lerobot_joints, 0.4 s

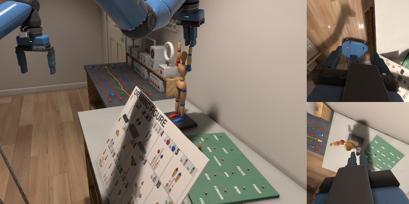R joints 32 43 73 -1 -102 2, 618 -550 1160, 21 -15 -97, -56 -83 0, 14. L joints -25 23 93 0 -115 25, 512 13 1061, 0 0 -100, 0 -100 0, 94. Torso joints 840. Base. Camera -329 -408 1325, 91 0 -41, 1 -100 3
{"right_j1.pos": 31.6, "right_j2.pos": 43.4, "right_j3.pos": 73.4, "right_j4.pos": -0.8, "right_j5.pos": -101.9, "right_j6.pos": 2.3, "right_grip.pos": 15, "left_j1.pos": -25.1, "left_j2.pos": 22.6, "left_j3.pos": 92.5, "left_j4.pos": 0.0, "left_j5.pos": -115.0, "left_j6.pos": 25.1, "left_grip.pos": 100, "t1.pos": 840.1, "forward.pos": 0.0, "left.pos": 0.0, "turn_left.pos": 0.0}

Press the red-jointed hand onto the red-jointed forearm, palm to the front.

{"right_j1.pos": 32.0, "right_j2.pos": 41.6, "right_j3.pos": 78.7, "right_j4.pos": -1.0, "right_j5.pos": -105.8, "right_j6.pos": 4.1, "right_grip.pos": 36, "left_j1.pos": -25.1, "left_j2.pos": 22.5, "left_j3.pos": 92.7, "left_j4.pos": 0.0, "left_j5.pos": -115.1, "left_j6.pos": 25.1, "left_grip.pos": 100, "t1.pos": 840.0, "forward.pos": 0.1, "left.pos": 0.0, "turn_left.pos": 0.0}
